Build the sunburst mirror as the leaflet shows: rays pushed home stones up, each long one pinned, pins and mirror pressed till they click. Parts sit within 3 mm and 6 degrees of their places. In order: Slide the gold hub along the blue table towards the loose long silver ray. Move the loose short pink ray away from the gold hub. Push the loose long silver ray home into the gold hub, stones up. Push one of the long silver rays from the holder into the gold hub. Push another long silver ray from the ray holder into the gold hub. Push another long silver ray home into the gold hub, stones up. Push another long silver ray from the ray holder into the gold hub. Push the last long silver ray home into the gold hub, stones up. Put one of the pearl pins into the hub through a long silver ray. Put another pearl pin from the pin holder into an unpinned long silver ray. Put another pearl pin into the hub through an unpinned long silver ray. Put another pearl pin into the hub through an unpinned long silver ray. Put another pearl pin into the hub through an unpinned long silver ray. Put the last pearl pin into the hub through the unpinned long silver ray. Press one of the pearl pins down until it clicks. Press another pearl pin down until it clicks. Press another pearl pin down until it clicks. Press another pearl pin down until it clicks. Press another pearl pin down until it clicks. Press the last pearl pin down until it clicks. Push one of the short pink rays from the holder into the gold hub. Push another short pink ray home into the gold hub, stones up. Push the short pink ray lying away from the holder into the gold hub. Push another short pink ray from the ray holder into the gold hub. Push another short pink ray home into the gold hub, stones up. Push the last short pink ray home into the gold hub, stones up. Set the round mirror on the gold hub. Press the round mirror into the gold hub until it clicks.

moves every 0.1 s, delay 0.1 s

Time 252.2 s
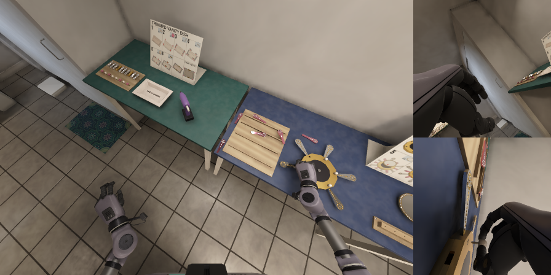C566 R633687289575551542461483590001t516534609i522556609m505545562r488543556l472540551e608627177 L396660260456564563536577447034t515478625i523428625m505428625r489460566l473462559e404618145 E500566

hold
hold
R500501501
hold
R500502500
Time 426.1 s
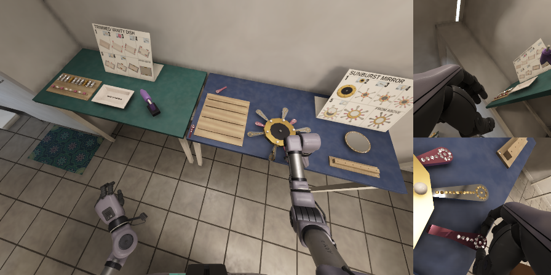C566 R618693300460591491589536471010t515530609i522564609m505545563r488543556l472541551e588640233 L399659263457564563536577447034t515478625i523428625m505428625r489460566l473462559e407617148 E500566

R500502501502500492500
R499502500502500490500
R499502500502500491500i499485493
R499501500501500494500
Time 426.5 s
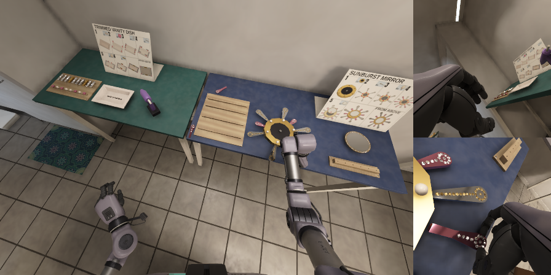C566 R618694300469595493592528472010t515530609i523565611m505545563r488543556l472541551e584642232 L399659263457564563536577447034t515478625i523428625m505428625r489460566l473462559e407617148 E500566

hold
hold
R501500500
hold
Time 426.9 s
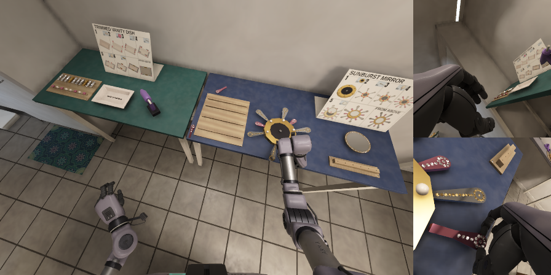C566 R618695300474596494593523472010t515530609i522565611m505545563r488543556l472541551e582643231 L399659263457564563536577447034t515478625i523428625m505428625r489460566l473462559e407617148 E500566

R500500501
R500500502
R500500503
R500500503500500501500
R500500504
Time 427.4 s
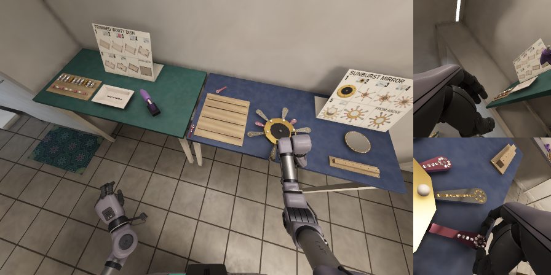C566 R618695301474596494593523472010t515530609i522565611m505545563r488543556l472541551e582643232 L399659263457564563536577447034t515478625i523428625m505428625r489460566l473462559e407617148 E500566

R500499505
R500500500
R499499499
hold
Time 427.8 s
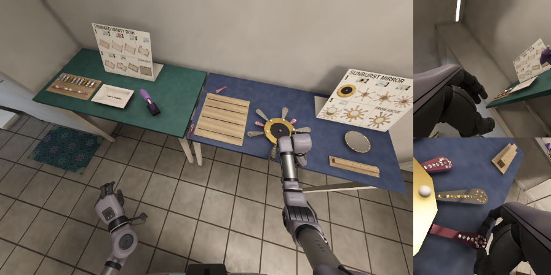C566 R618695301473596494593524472010t514531609i523565611m505545563r488543556l472541551e582642233 L399659263457564563536577447034t515478625i523428625m505428625r489460566l473462559e407617148 E500566

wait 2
R500500501
hold
R500500499
R500500498t505519488i499484492
R501500496
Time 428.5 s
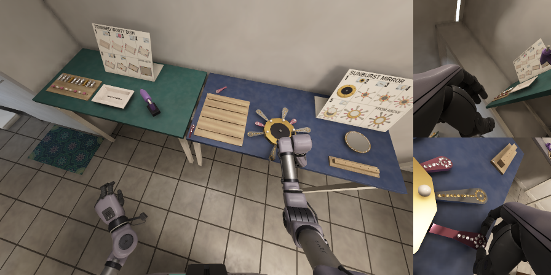C566 R618695301473596494593524472010t515530609i523565611m505545563r488543556l472541551e582642232 L399659263457564563536577447034t515478625i523428625m505428625r489460566l473462559e407617148 E500566

R501500496
hold
hold
R500500500500499500500
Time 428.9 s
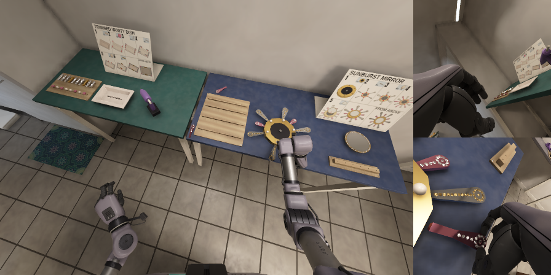C566 R618695300473596494593524472010t515530609i523565610m505545563r488543556l472541551e583643231 L399659263457564563536577447034t515478625i523428625m505428625r489460566l473462559e407617148 E500566

R499499499500498501500
R498498499500498503500
hold
hold
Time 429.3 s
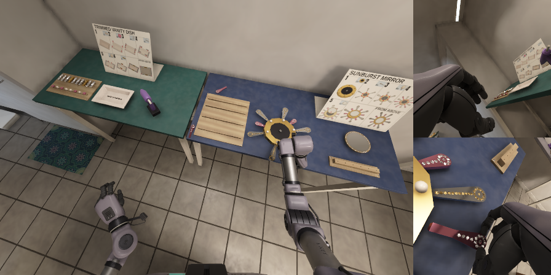C566 R618694299472596494593526474010t515530609i523565610m505545563r488543556l472541551e584643230 L399659263457564563536577447034t515478625i523428625m505428625r489460566l473462559e407617148 E500566

hold
hold
R500500502
R499500503501499500500
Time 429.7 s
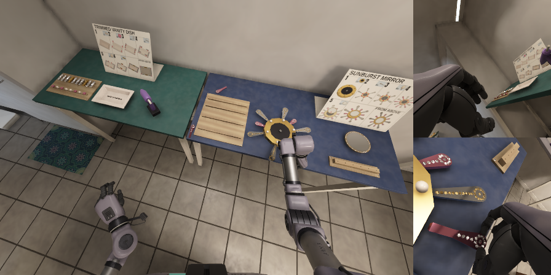C566 R618694299471595493593526474010t515530609i523565610m505545563r488543556l472541551e584643230 L399659263457564563536577447034t515478625i523428625m505428625r489460566l473462559e407617148 E500566

R499500504
hold
R500500503
R500500504
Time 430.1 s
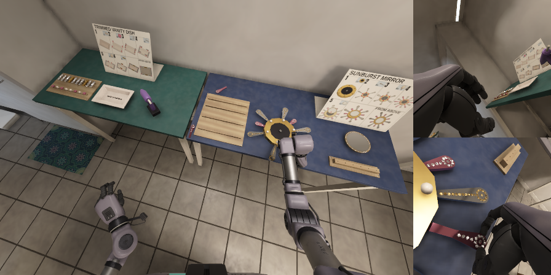C566 R617694301471596494593527475010t515530609i523565610m505545563r488543556l472541551e583642231 L399659263457564563536577447034t515478625i523428625m505428625r489460566l473462559e407617148 E500566

R499500505
R499500505
R500500505
R500500505500500499500
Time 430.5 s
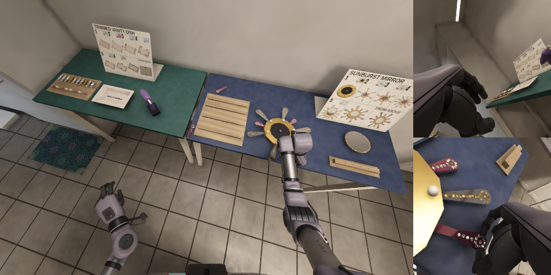C566 R617694303471596494593527475010t516530609i523565610m505545563r488543556l472541551e583642233 L399659263457564563536577447034t515478625i523428625m505428625r489460566l473462559e407617148 E500566

R500500505
R499500506
R499499506
R500500505
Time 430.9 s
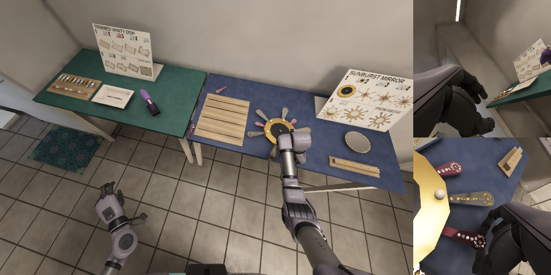C566 R617694306472596494593526475010t516530609i523565610m505545563r488543556l472541551e582641236 L399659263457564563536577447034t515478625i523428625m505428625r489460566l473462559e407617148 E500566

R500501505
R499500506
R499499506
R500500505
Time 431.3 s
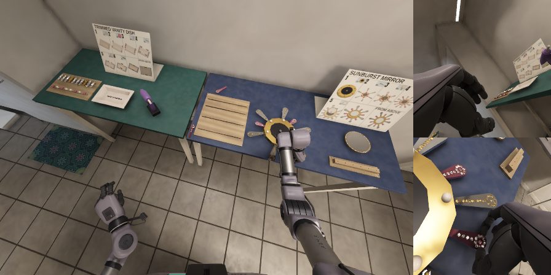C566 R617694308472596494593526475010t516530609i523565610m505545563r488543556l472541551e581641238 L399659263457564563536577447034t515478625i523428625m505428625r489460566l473462559e407617148 E500566

R500500505
R500500504
R500500503
hold
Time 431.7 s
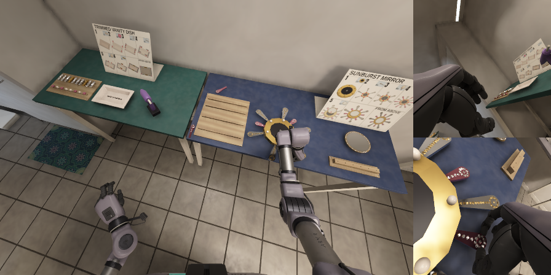C566 R617694310472596494593526475010t515530609i523565610m505545563r488543556l472541551e580640241 L399659263457564563536577447034t515478625i523428625m505428625r489460566l473462559e407617148 E500566

R500500500
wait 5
Rt503518490i499485493
Rt501508496i499493497
Rt500499500i500499500
Ri500501500
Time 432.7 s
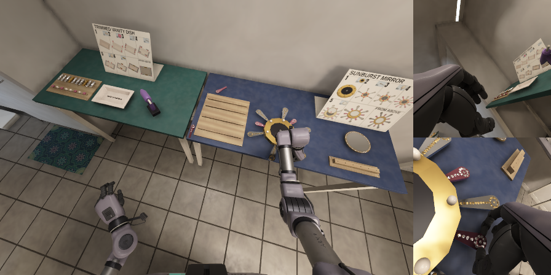C566 R617694310472596494593526475010t515530609i523565610m505545563r488543556l472541551e580640241 L399659263457564563536577447034t515478625i523428625m505428625r489460566l473462559e407617148 E500566

Rt500499500
Ri500501500
Rt500498500i500502500
Rt501494500i501506500m500499502r500499502l500499501
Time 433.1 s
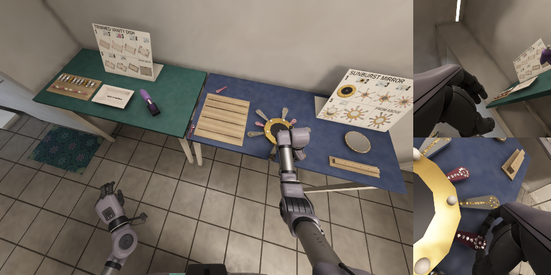C566 R617694310472596494593526475012t515528609i523566610m505545563r488543556l472541551e580640241 L399659263457564563536577447034t515478625i523428625m505428625r489460566l473462559e407617148 E500566

Rt501493499m500499505r500499505l500499504
Ri500503499m500500506r500499505l500499504
R500499500i500500499m500500506r500499505l500499505
R500496500m500500506r500499505l500499504
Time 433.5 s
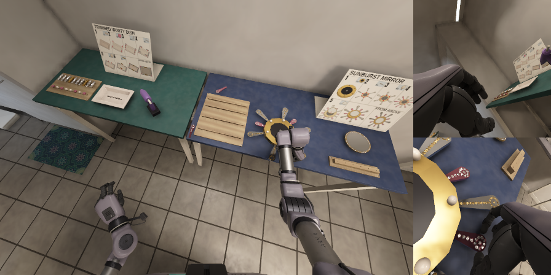C566 R617694310472596494593526475021t516522608i523572610m505544567r488542560l472540554e580640241 L399659263457564563536577447034t515478625i523428625m505428625r489460566l473462559e407617148 E500566

R500491500m500499505r500499504l500499504
R500483500r500499503l500499503
R500476500
R500477500
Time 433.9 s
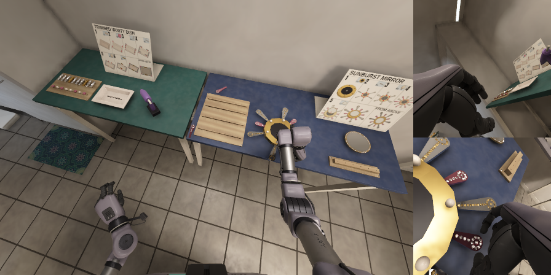C566 R617690310472596494593526475021t516521608i523571609m505544574r489541565l473538559e581640240 L399659263457564563536577447034t515478625i523428625m505428625r489460566l473462559e407617148 E500566

R500482500t500501500
R500491500
hold
R500500500
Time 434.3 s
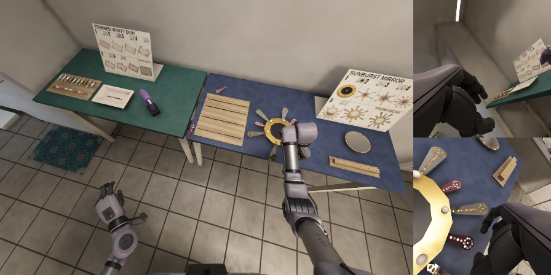C566 R617682310472596494593526475021t516522608i523571609m505543574r489540566l473538560e582639240 L399659263457564563536577447034t515478625i523428625m505428625r489460566l473462559e407617148 E500566

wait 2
Lt500502500i500498501m500502499
Lt500510501i501488502m500513492
Lt500522501i502477501m500524475
Lt500529499i503473499m500522462
Lt500524497i502480497m500514464
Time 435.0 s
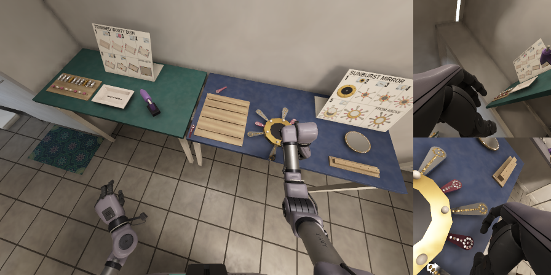C566 R617682310472596494593526475020t516522608i523571609m505543574r489540566l473538560e582639240 L399659263457564563536577447044t515488626i524415628m505443614r489460566l473462559e407617148 E500566

hold
hold
Lm500500495
Lm500499495
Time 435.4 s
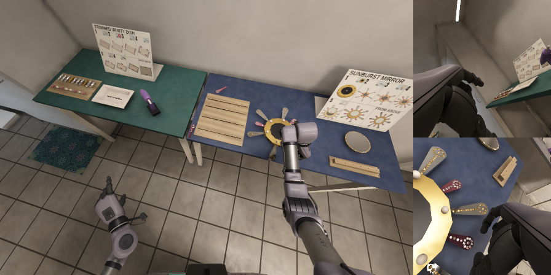C566 R617682310472596494593526475020t516522608i523571609m505543574r489540566l473538560e582639240 L399659263457564563536577447070t515511623i526396625m505457579r489460566l473462559e407617148 E500566

hold
Lm500500499
hold
R500498500 L500501502499499500500t500492501i499506501
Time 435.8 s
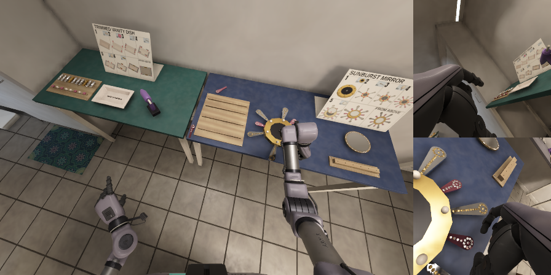C566 R617682310472596494593526475020t516522608i523571609m505543574r489540566l473538560e582639240 L399659263457564563536577447071t515512623i526396625m505456574r489460566l473462559e407617148 E500566

R500494500 L499502506496497499500t500489501i499509501
R499491501500497500500 L500504511493496498500t500487501i499511501
R496491502500491498500 L502506518490495496500t500489497i499510499
R491492502501484497500 L505506525488495495500t500489492i499510494
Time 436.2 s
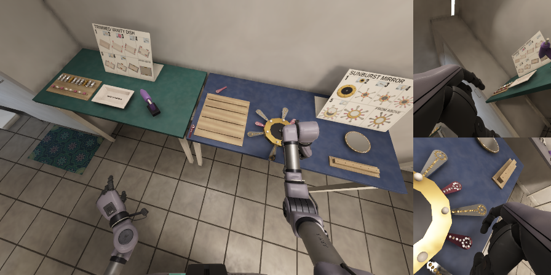C566 R616679310473596493594525479020t516522608i523571609m505543574r489540566l473538560e583639240 L399660267455570556540572443053t515499624i525407626m505456575r489460566l473462559e411620149 E500566

R486491502502475495500 L509504529489498494500t500489487i499510489
R483490502502468494500 L511503530490500494500t500490487i499510486
R480490502503466494500 L510502532490502495500t500490492i499509490
R481489503504465495500 L511503535489504495500t500490497i499509495
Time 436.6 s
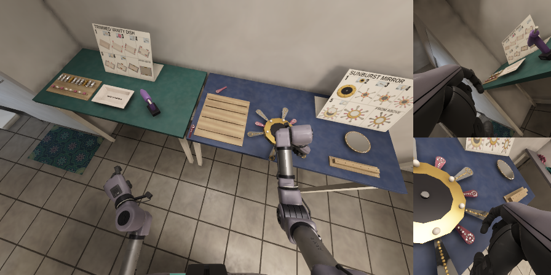C566 R610675310485598487597518519020t516522608i523571609m505543574r489540566l473538560e578643235 L403663279461582542548557433031t515485610i524422612m505456575r489460566l473462559e430635159 E500566

R481489502505465495500 L512504537488506495500t500492499i499510498
R482490501506465496500 L515507539487508495500i499505500
R482490500506465497500 L519510541483512494500i499505500
R482489500506464498500 L525512542480517493500i499504500
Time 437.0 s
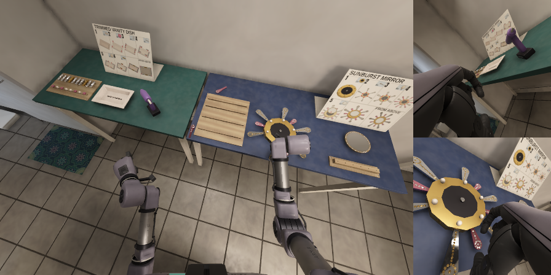C566 R603670312499600490574507567020t516522608i523571609m505543574r489540566l473538560e574647225 L410666295472591529544539419017t515476608i523431610m505456575r489460566l473462559e443647180 E500566

R482489501507465499500 L531511542479523493500
R483490501508465500500 L536510540479528492500t500498500
R483490501508464501500 L538507535481531492500t500501500
R483489501507464502500 L538505532484534493500t501498499i500503499m500500498r500499499l500500499
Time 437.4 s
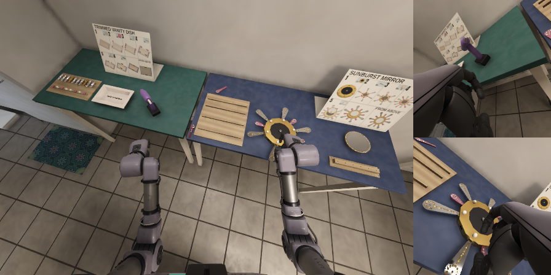C566 R595666312504600502529497596020t516522608i523571609m505543574r489540566l473538560e580647213 L425671313488599506513508401013t515474608i523435609m505456575r489460566l473462559e446651207 E500566

R485490500506466503500 L539505531487536494500t500499500i500499500m500500499r500499500l500500501
R487492501505471503500 L538506531491536494500t500499500i500501500l500500501
R491494501504480503500 L537508532494536494500t500499501i500498501m500500501r500500501
R495496500502488503500 L535511533496536496500t500499500
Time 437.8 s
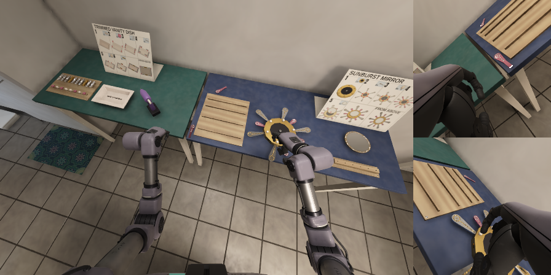C566 R589661313500599512483488598020t516522608i523571609m505543574r489540566l473538560e596641206 L443673326496600492459491409012t516473608i522436609m505457573r489459566l473462560e445648231 E500566

L535513534498537497500i500499500
L536513534500537496500
L533512531502536497500
L532512527503536497500
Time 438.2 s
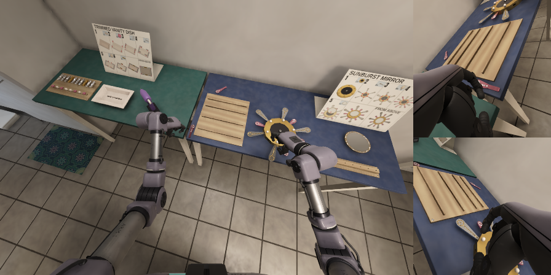C566 R588661313497599513476486596020t516522608i523571609m505543574r489540566l473538560e601638206 L459678341496600492416493445012t516473608i523435610m505456574r489460566l473462560e448639252 E500566

L534509522504537497500
L530505516505533497500
L522502508504525497500
L513501503502516498500
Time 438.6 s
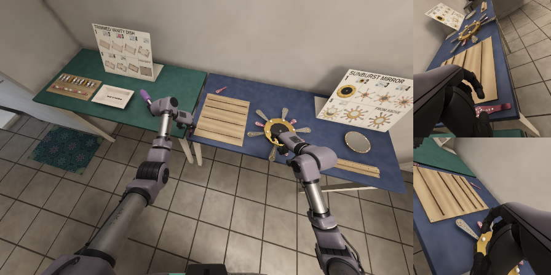C566 R588661313497599513476486596020t516522608i523571609m505543574r489540566l473538560e601638205 L473681349499600499400499494012t516473608i523435610m505456574r489460566l473462560e452622272 E500566

L505501501501507499500
hold
hold
hold
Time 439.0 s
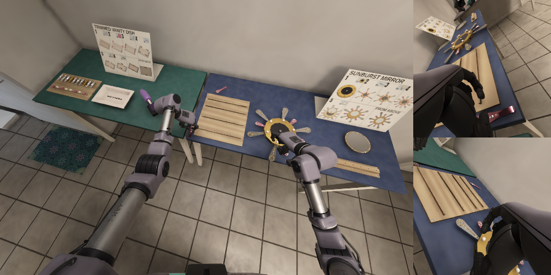C566 R588661313496599513476487596020t516522608i523571609m505543574r489540566l473538560e601637206 L476681350500600500400500504012t516473608i523435610m505456574r489460566l473462560e454616276 E500566

L500508496
L500517491
L500525488
L500527489
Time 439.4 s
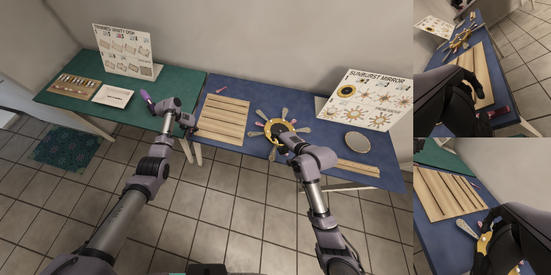C566 R588661313496599513476487596020t516522608i523571609m505543574r489540566l473538560e601637206 L475686347500600500400500504012t516473608i523435610m505456574r489460566l473462560e454618275 E500566

L500524493
L500518497
L500509500
L500502501
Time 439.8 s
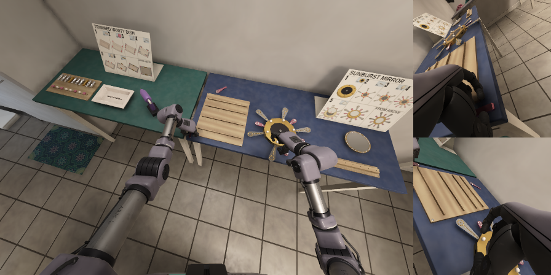C566 R588661313497599513476487596020t516522608i523571609m505543574r489540566l473538560e601637206 L476696345500600500400500504012t516473608i523435610m505456574r489460566l473462560e453619275 E500566

hold
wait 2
L500502500
L500504500499500500500
L499504501
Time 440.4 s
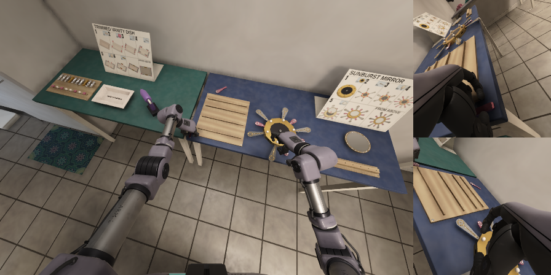C566 R588661313496599513476487596020t516522608i523571609m505543574r489540566l473538560e601637206 L476696345500600500400500504012t516473608i523435610m505456574r489460566l473462560e453618275 E500566

L499503501
L500500500
hold
hold
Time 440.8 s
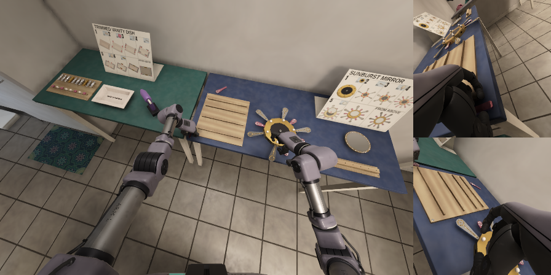C566 R588661313496599513476487596020t516522608i523571609m505543574r489540566l473538560e601637206 L475697345500600500400500504012t516472608i523435609m505456574r489460566l473462560e453615277 E500566

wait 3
Li500501500
L500500501t500496500i500504500
Lt500495500i500505500
Li500505500
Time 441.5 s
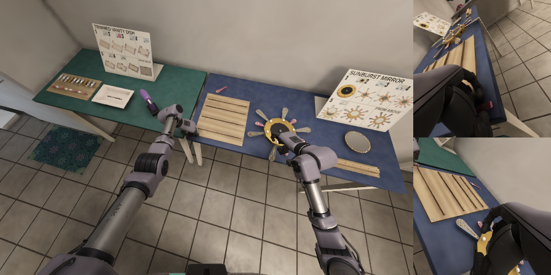C566 R588661313496599513476487596020t516522608i523571609m505543574r489540566l473538560e601637206 L476697345500600500400500504010t516472608i522436609m505456574r489460566l473462560e453615277 E500566

Li500505500
Lt500498500i500505500
Lt500498500i500505500
Lt500497500i500505500
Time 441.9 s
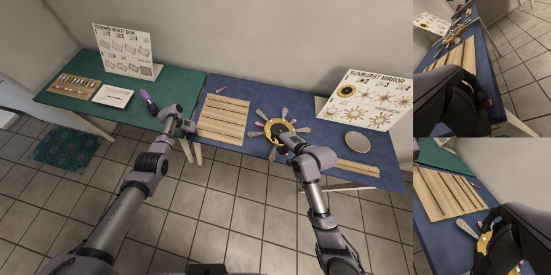C566 R588661313496599513476487596020t516522608i523571609m505543574r489540566l473538560e601637206 L476697345500600500400500504003t516467608i522442610m505456574r489460566l473462560e453615278 E500566

Lt501497499i500504498r500500499l500500499
Lt501490495i499509493m500500497r500500497l500500497
L500501500t502484491i499514489
L500501500t502487493i499513491m500500497r500500497l500500497
